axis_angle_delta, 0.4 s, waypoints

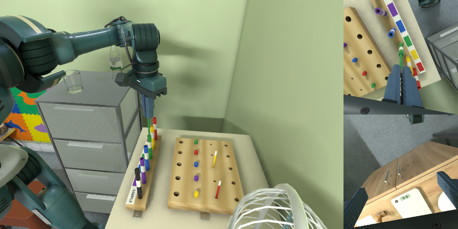R 306 -295 312, 0 0 -100, 0 100 0, 110. L 326 317 175, 0 0 -100, -92 40 0, 4. Base. Camera 568 -106 483, -31 78 -54, 93 38 2

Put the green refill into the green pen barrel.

right position: 0.0 0.0 0.0
left position: 0.0 0.0 -6.1; gripper: 0.0
base: 0.0 0.0 0.0
